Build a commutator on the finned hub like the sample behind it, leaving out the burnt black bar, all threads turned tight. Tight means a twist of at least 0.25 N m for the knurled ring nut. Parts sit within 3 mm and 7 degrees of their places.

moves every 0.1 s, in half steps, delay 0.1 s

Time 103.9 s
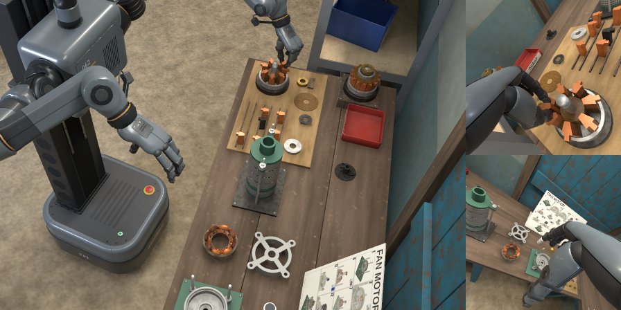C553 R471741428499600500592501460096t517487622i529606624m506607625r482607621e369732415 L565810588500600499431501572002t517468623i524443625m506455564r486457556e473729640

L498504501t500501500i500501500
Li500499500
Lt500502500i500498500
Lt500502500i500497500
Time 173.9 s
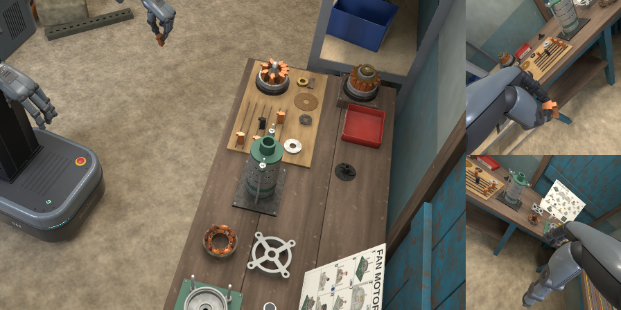C553 R390741463499600500591501460096t517487622i529606623m506607625r482607621e288731451 L458783586500600500409500541002t517467623i524444625m506455563r486457556e389723675

B508500500
B518500500
B529500500
B539500500
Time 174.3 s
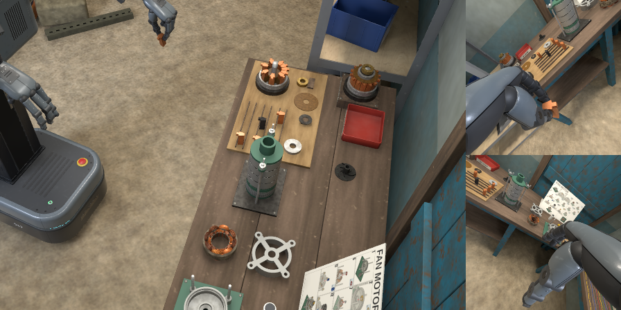C553 R392740462500600500591500460096t517487622i529606623m506607625r482607621e292731449 L459782586500600500409500541002t517467623i524444625m506455563r486457556e392723674

B548500500
B555500500
B561500501
B565500501
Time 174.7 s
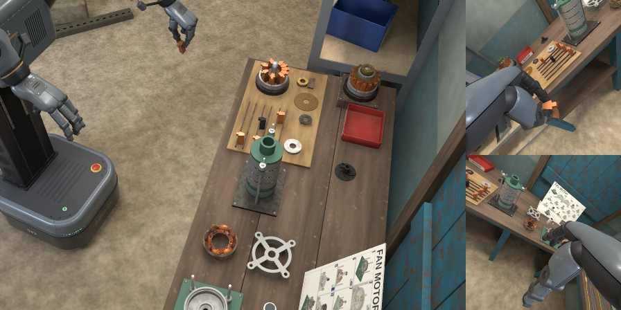C553 R412741453499600500591500460096t517487622i529606623m506607625r482607621e310731441 L479783577500600500409500541002t517467623i524444625m506455563r486457556e410723666

B567500501
B567500500
B566500500
B562500501
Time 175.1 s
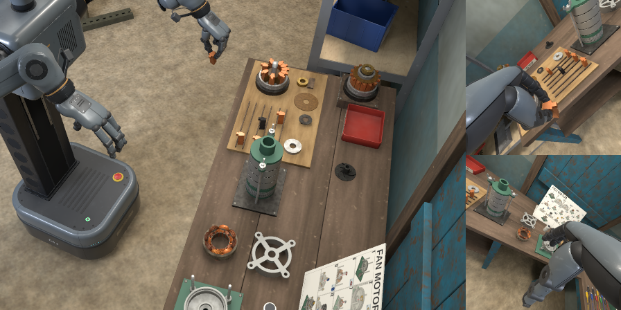C553 R439741442499600500592501460096t517487622i529606623m506607625r482607621e336731429 L506783565500600500409500540002t517467623i524444625m506455563r486457556e437723654

B556500501
B550500501
B542500500
B532500500
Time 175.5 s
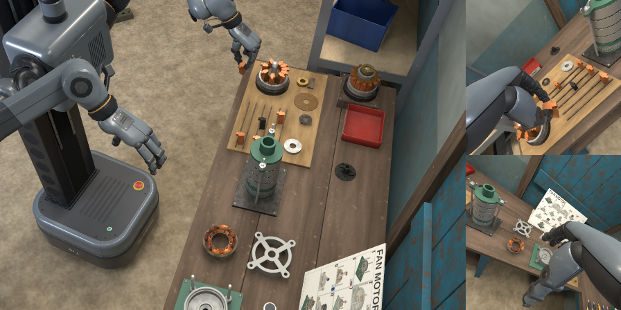C553 R460741433499600500592501460096t517487622i529606623m506607625r482607621e360731419 L526783556500600500408500540002t517467623i524444625m506455563r486457556e459723644

B522500500
B511500500
hold
hold
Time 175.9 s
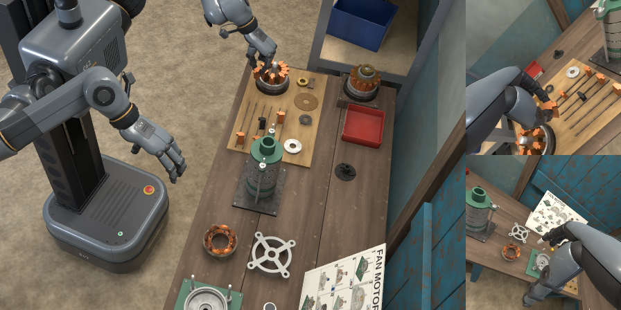C553 R472741427499600500592501460096t517487622i529606623m506607625r482607621e369731415 L539783551500600500408500540002t517467623i524444625m506455563r486457556e469723640

hold
hold
hold
hold
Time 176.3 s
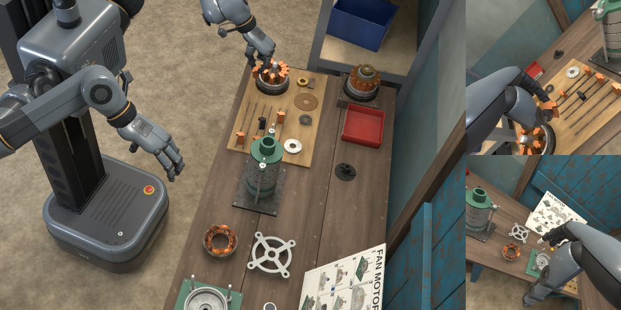C553 R470741428499600500592500460096t517487622i529606623m506607625r482607621e369731415 L537783552500600500408500540002t517467623i524444625m506455563r486457556e469723640

hold
L500498503
L512504508
L528512516
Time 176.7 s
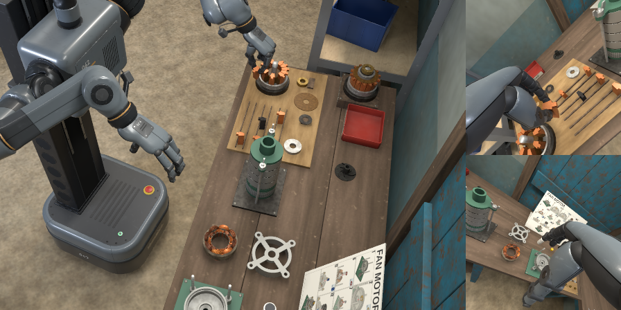C553 R471741428499600500592501460096t517487622i529606623m506607625r482607621e369731415 L538783552500600500408500540002t517467623i524444625m506455563r486457556e469723640

L543520525
L553526531
L555526533
L551524531
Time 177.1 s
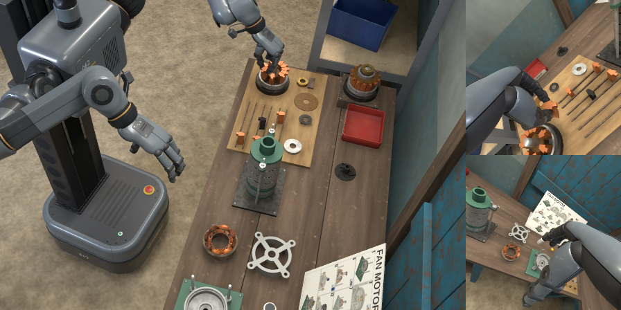C553 R471741428499600500592501460096t517487622i529606623m506607625r482607621e369731415 L546787556500600500408500540002t517467623i524444625m506455563r486457556e470723639

L540516524
L528512516
L515504509
hold
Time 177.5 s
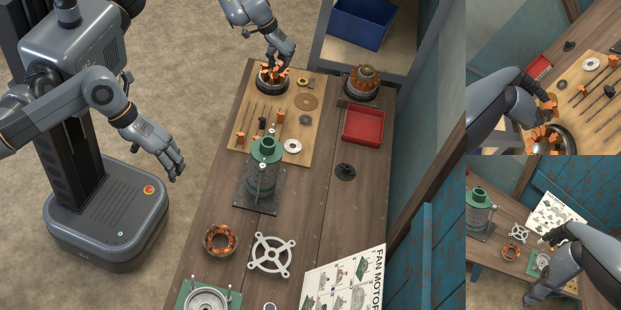C553 R471741428499600500592501460096t517487622i529606623m506607625r482607621e369731415 L556791562500600500408500540002t517467623i524444625m506455563r486457556e473723637

hold
hold
hold
hold
L491506518494498502500
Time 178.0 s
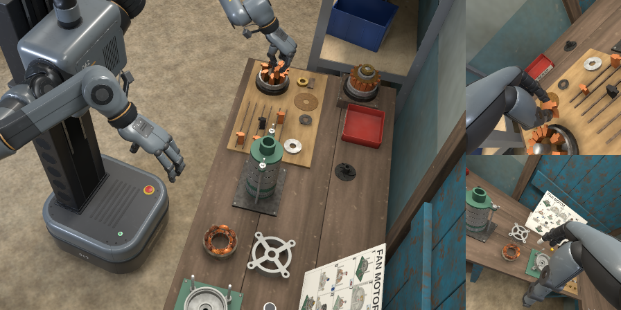C553 R471741428499600500592501460096t517487622i529606623m506607625r482607621e369731415 L556791562500600500408500540002t517467623i524444625m506455563r486457556e473723637

L483514539487496506500
L476522560478496508500
L473528568473494508500
L477532554481496508500
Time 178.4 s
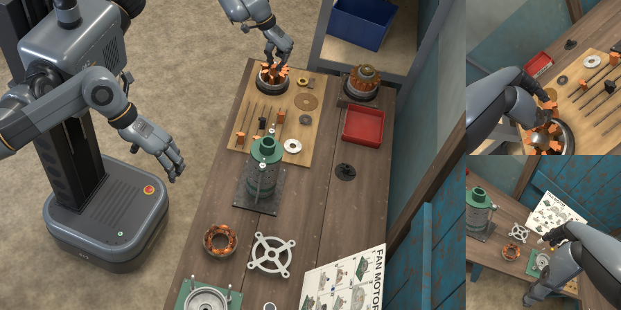C553 R471741428499600500592501460096t517487622i529606623m506607625r482607621e369731415 L554793567497600493408500539002t517467623i524444625m506455563r486457556e466727643

L487528531491498505500
L496518514
hold
hold
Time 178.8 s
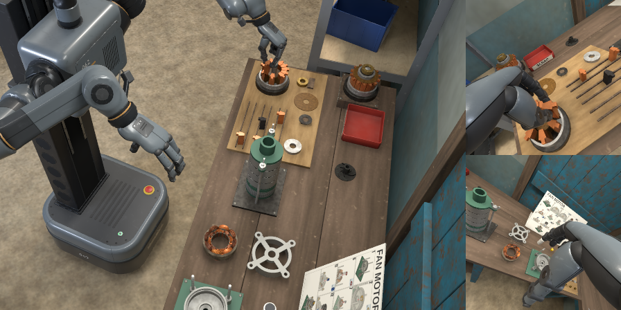C553 R471741428499600500592501460096t517487622i529606623m506607625r482607621e369731415 L550800577493598481407501536002t517467623i524444625m506455563r486457556e459730647

hold
hold
hold
L502502499498500501500
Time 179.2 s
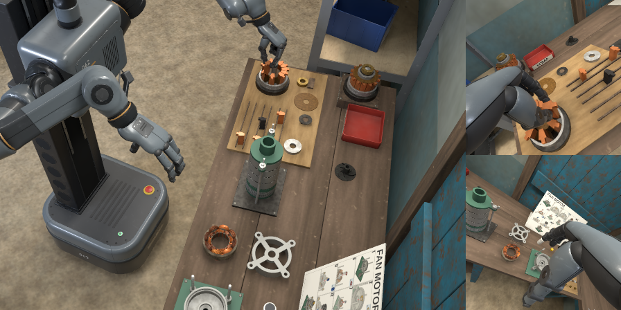C553 R471741428499600500592501460096t517487622i529606623m506607625r482607621e369731415 L550800577493598481407500536002t517467623i524444625m506455563r486457556e459730647

L503506497495500504500
L503518500
L503528500
L501532502
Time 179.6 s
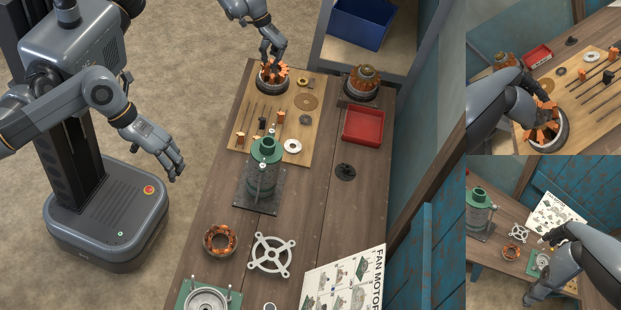C553 R471741428499600500592501460096t517487622i529606623m506607625r482607621e369731415 L550802577491597479407500536002t517467623i524444625m506455563r486457556e461730647

L500530503
L502524506
L506514508
L506504508
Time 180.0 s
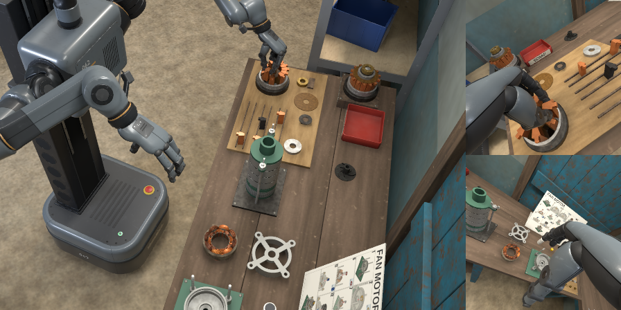C553 R471741428499600500592501460096t517487622i529606623m506607625r482607621e369731415 L551809578491597479407499536002t517467623i524444625m506455563r486457556e463729646

hold
L501502502
L500506500
hold
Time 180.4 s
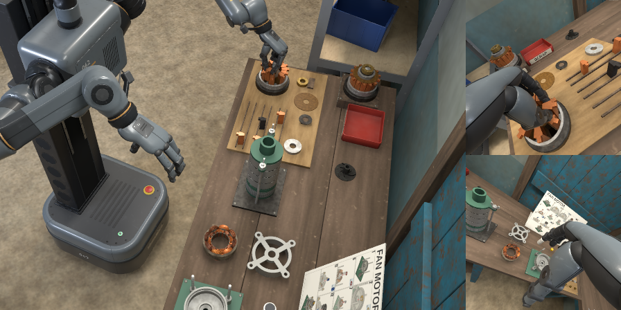C553 R471741428499600500592501460096t517487622i529606623m506607625r482607621e369731415 L552810579492597479407500536002t517467623i524444625m506455563r486457556e463729645

hold
hold
L500502500t501496499i500505498
Lt500501500i500501500
Li500499500
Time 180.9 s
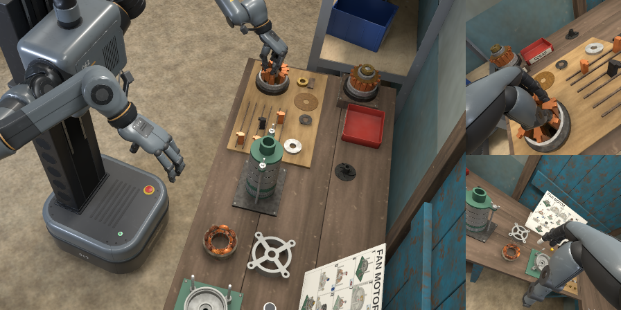C553 R471741428499600500592501460096t517487622i529606623m506607625r482607621e369731415 L552810579492597479407500536002t517467623i524444625m506455563r486457556e464729645

Lt500502500i500498500
Lt500503500i500498500
Lt500504500i500497500
Lt500511501i501490500m500501504r500501504
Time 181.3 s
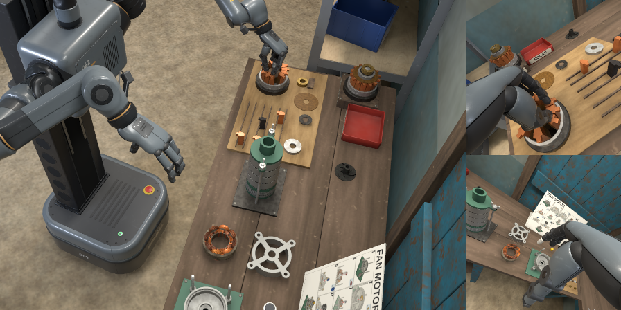C553 R471741428499600500592501460096t517487622i529606623m506607625r482607621e369731415 L552810579492597479407500536004t517468623i525441625m506455563r486457556e464729645

Lt500514501i501490500m500500506r500501505
Lt500515501i501491500m500500506r500500506
Lt500512500m500500506r500501506
Lm500500505r500501505
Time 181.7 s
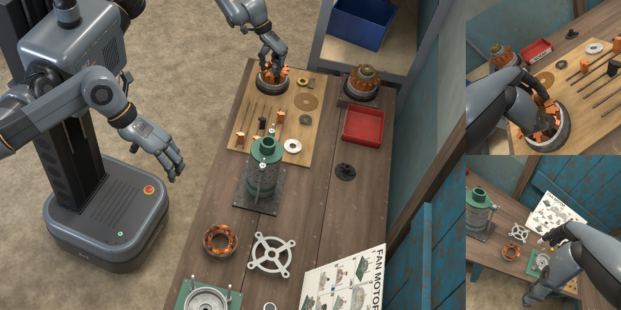C553 R471741428499600500592501460096t517487622i529606623m506607625r482607621e369731415 L552810579491597479407499536022t517481624i526431625m506455569r487458561e464729645

Lt500497500m500501505
L500498500t500493500r500501502
L500496500t500492500
L500486500
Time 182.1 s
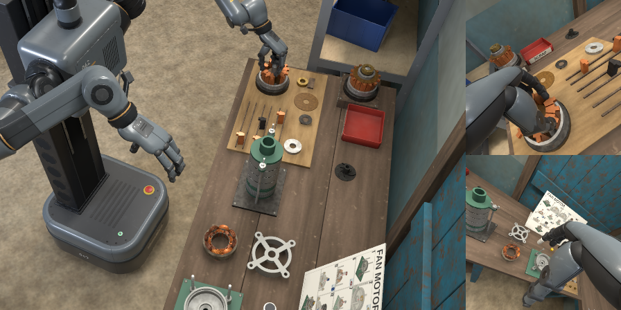C553 R471741428499600500592501460096t517487622i529606623m506607625r482607621e369731415 L552810579491597479407500536021t517480623i526430625m506456575r487460566e464729645

L500468500
L497456484502504499500
L493452457505514496500
L490462426511528494500
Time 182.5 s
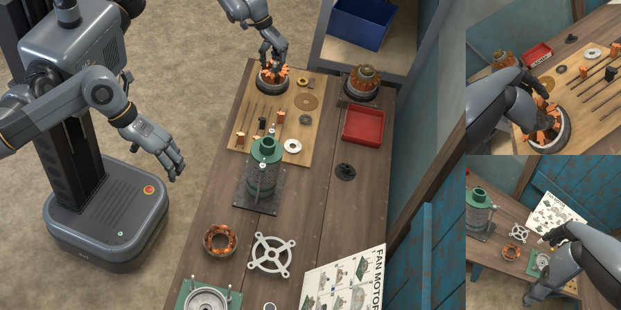C553 R471741428499600500592501460096t517487622i529606623m506607625r482607621e369731415 L551803576492598480408500538018t517477623i526430625m506457575r487460566e462729646

L485480404514540492500
L485494394516548487500
L483500393514552486500
L482500394512552483500
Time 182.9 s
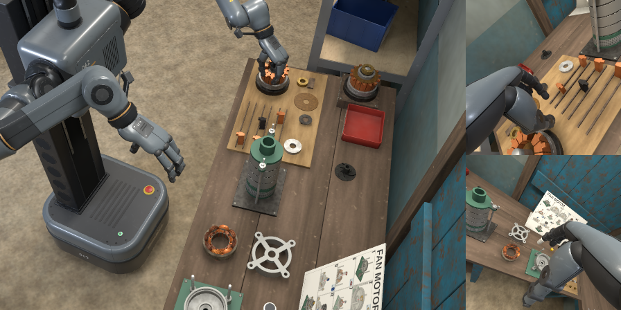C553 R471741428499600500592501460096t517487622i529606623m506607625r482607621e369731415 L548799556495600493424501565018t517477623i526430625m506457575r487460566e471725640

L481500397511552481500
L481500397509552482500
L481500397506550482500
L481506397505550481500e547490434
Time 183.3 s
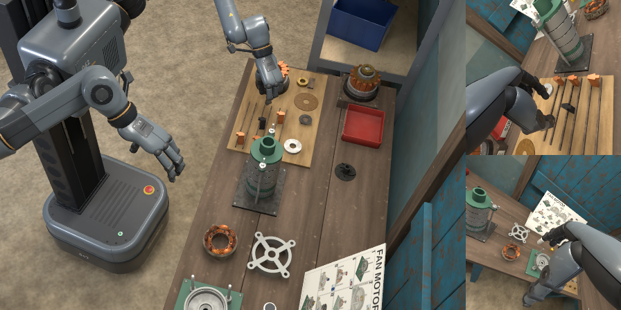C553 R471741428499600500592500460096t517487622i529606623m506607625r482607621e369731415 L544799533507600500455503589018t517477623i526430625m506457575r487460566e483722628

L483516399504552479500e546494430
L483532411501550479500e541504436
L487548433499544483500
L492554461498530488500
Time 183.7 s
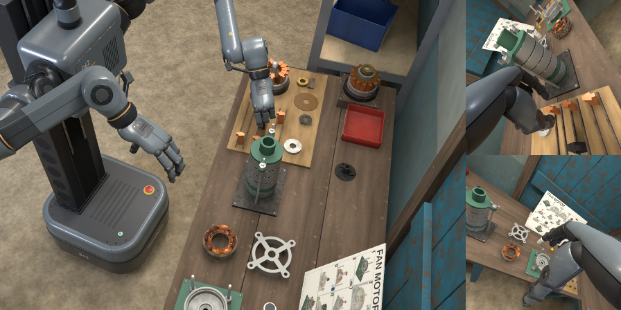C553 R471741428499600500592501460096t517487622i529606623m506607625r482607621e369731415 L541803514521598498488505599018t517477623i526430625m506457575r487460566e493721614

L496546483498514494500
L499530496
L501512502
hold
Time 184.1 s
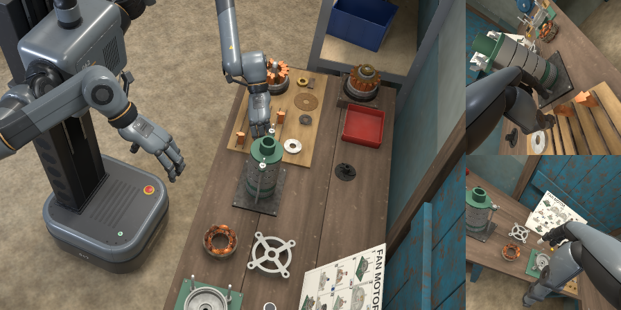C553 R471741428499600500592501460096t517487622i529606623m506607625r482607621e369731415 L540813509525597494502505600018t517477623i526430625m506457575r487460566e497726608

hold
hold
L500516500500502500500t500497500i500505500
L502532499
L502534499500502500500t500497500i500505500
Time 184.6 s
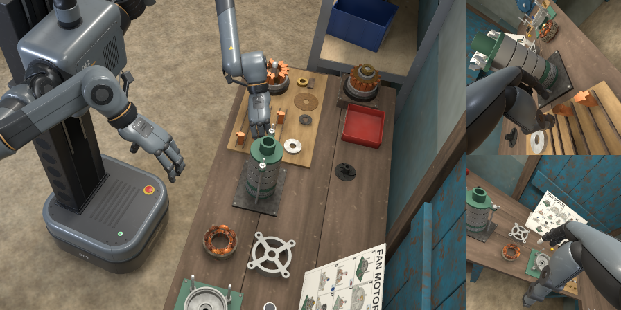C553 R471741428499600500592501460096t517487622i529606623m506607625r482607621e369731415 L540813509526596494502506600017t517477623i526430625m506457575r487460566e497726608

L501526502t500497500i500506500
Lt500496500i500505500
Li500506500
Lt500496500i500506500
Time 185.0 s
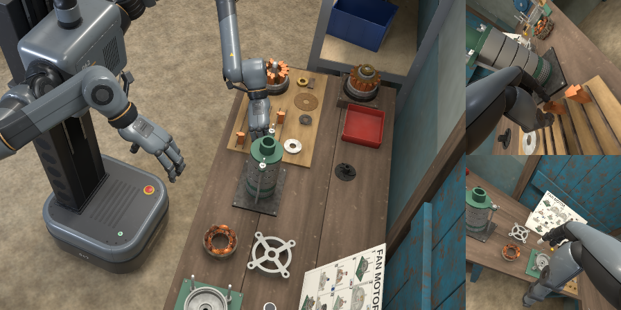C553 R471741428499600500592501460096t517487622i529606623m506607625r482607621e369731415 L540820509525597494504506600011t517474623i525437625m506457575r487460566e499729607

L500500500t500496500i500506500
Lt500496500i500506500
Lt500501500i500502499
Lt500497499i499505498m500500499
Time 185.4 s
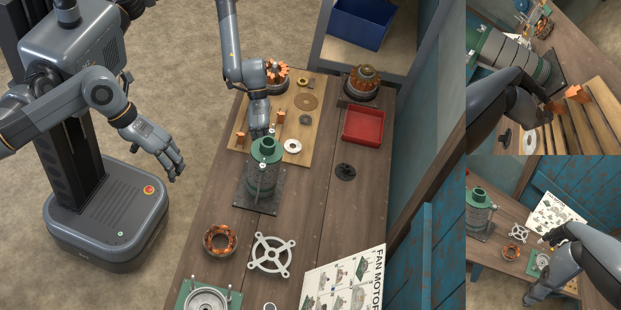C553 R471741428499600500592501460096t517487622i529606623m506607625r482607621e369731415 L540820509525596493504506600003t517470624i524443626m506457575r487460566e499729607

Lt501492497i499508496m500500497r500500497
Lt501490497i499509496
Li499509497m500500497r500500497
Lm500500497r500500497
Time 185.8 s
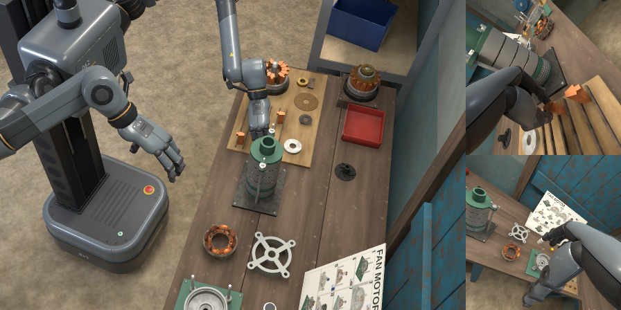C553 R471741428499600500592501460096t517487622i529606623m506607625r482607621e369731415 L540820509525597494504506600002t516469623i524445624m506456573r487460564e499730607

Lm500500497r500500497
Lm500500497
L499498498m500500497r500500497
L499480498
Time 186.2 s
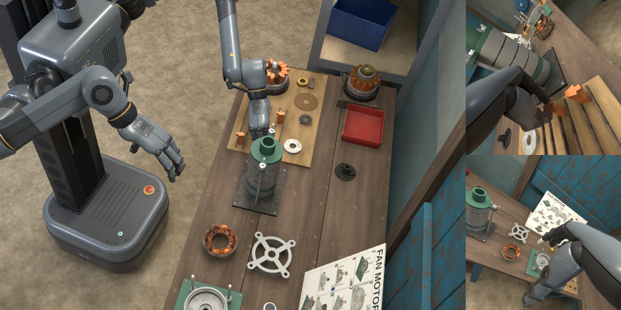C553 R471741428499600500592501460096t517487622i529606623m506607625r482607621e369731415 L540820509525597493504506600002t516469623i524445625m506456569r487460561e499729607

L500458500m500500497r500499497
L501430502
L500410503500502500500
L500400513501508502500t503492498m500499498r500499499
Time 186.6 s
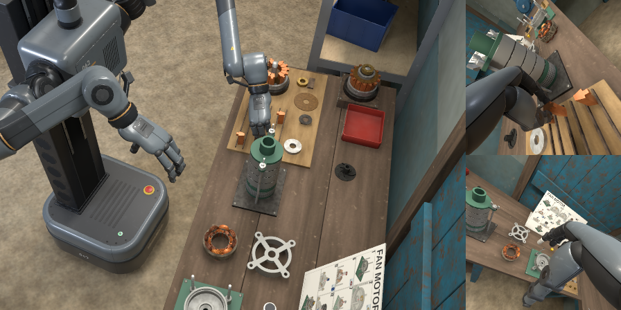C553 R471741428499600500592501460096t517487622i529606623m506607625r482607621e369731415 L541812509526596493504506600002t516469623i524445625m506456566r487459558e497725608

L504402530500514503500
L508428561498520504500e470500552
L509458591498524504500e466510560
L510482605500524503500
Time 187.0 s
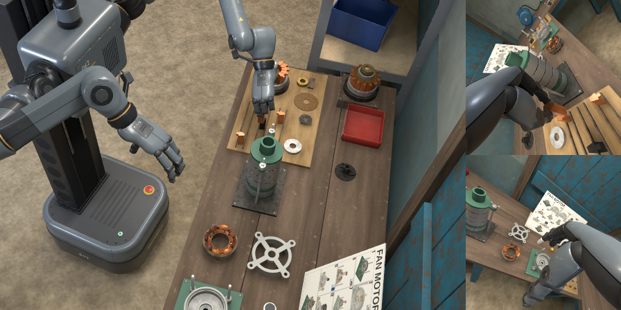C553 R471741428499600500592501460096t517487622i529606623m506607625r482607621e369732415 L541792516524597490513507599002t517469623i524445625m506455564r487458557e491723617

L510496612500520503500
L510502612500518503500
L513500612500518503500
L513502612501520504500
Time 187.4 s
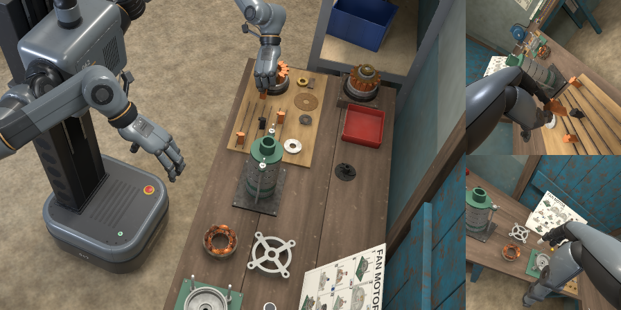C553 R471741428499600500592501460096t517487622i529606623m506607625r482607621e369731415 L543790538521597486528508596002t517469623i524445625m506455564r487458557e483726630

L512502614501520504500
L512502614501518504500e483502517
L512502614501518504500e486500511
L512502614503518503500e491502508
